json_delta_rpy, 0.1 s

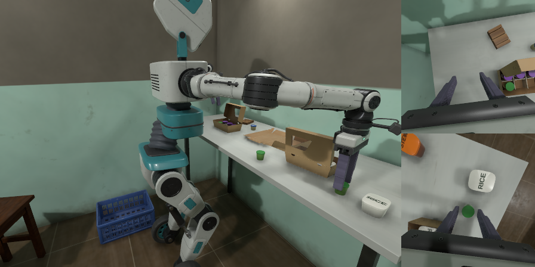R 374 -622 40, 0 0 -100, -97 -22 0, 56. L 455 377 139, 25 1 -97, 5 -100 0, 70. Base. Camera -257 -946 390, 38 87 -31, 91 -41 -1

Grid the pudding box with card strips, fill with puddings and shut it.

{"right": {"position": {"x": 0.0, "y": 0.0, "z": -0.4}, "grip": 0.27}}
